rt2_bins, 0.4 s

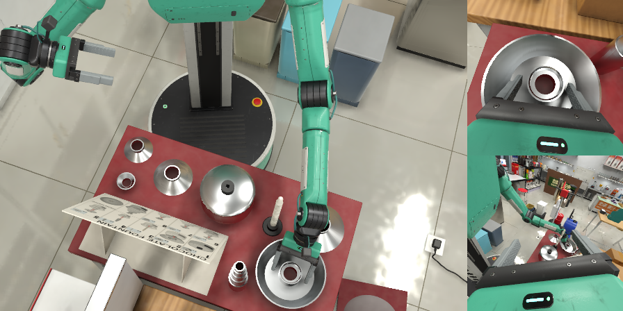R 395 -242 561, 8 95 -32, 91 6 41, 110. L 801 210 25, 60 -28 -75, -43 -90 0, 94. Camera 1126 -10 1683, -40 4 -92, 6 100 2

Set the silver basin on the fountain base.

0 128 128 128 128 128 128 0 128 128 128 128 128 128 128
